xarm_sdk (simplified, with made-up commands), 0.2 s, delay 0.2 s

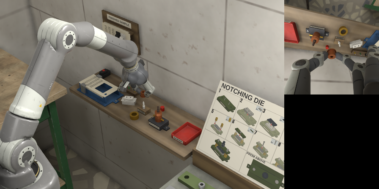R 702 269 166, 33 16 -93, -36 93 3, 18, tips 0 -21 175, 30 108 170, 0 20 178, -30 107 171. Base. Camera -141 -1206 1350, 40 71 -58, 84 -53 -6
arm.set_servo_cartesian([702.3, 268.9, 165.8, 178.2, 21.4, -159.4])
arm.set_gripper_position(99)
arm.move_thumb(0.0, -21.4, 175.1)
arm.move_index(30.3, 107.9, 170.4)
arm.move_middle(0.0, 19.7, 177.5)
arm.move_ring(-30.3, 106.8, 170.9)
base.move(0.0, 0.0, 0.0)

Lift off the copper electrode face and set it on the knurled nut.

arm.set_servo_cartesian([675.2, 317.8, 93.7, 178.4, 21.3, -153.8])
arm.set_gripper_position(17)
arm.move_thumb(0.0, -10.8, 171.3)
arm.move_index(30.3, 108.4, 170.2)
arm.move_middle(0.0, 3.2, 171.5)
arm.move_ring(-30.3, 100.6, 174.3)
base.move(-0.2, 0.0, 0.0)
